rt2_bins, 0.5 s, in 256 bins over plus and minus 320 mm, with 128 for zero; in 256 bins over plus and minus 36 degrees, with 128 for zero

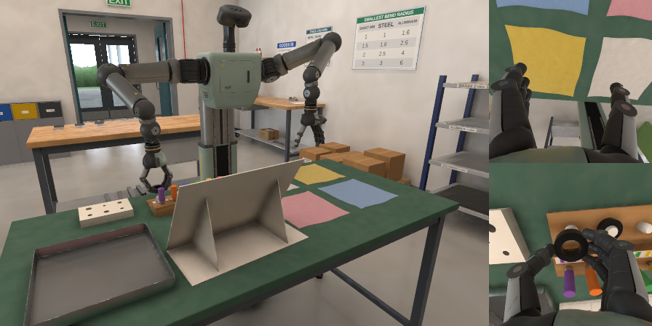R 331 -491 81, 1 3 -100, 0 100 3, 50, tips 0 -33 145, 23 26 147, 0 34 147, -23 26 147. L 427 228 195, 0 0 -100, 0 -100 0, 126, tips 0 76 145, 23 -74 147, 0 -74 147, -23 -74 147. Base. Camera 1500 -772 537, -82 49 -30, 51 86 0

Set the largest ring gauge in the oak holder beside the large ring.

0 128 130 120 128 128 128 185 128 128 128 128 128 128 128 128 128 128 128 128 128 128 128 128 128 128 0 128 128 128 128 128 128 128 128 128 128 128 128 128 128 128
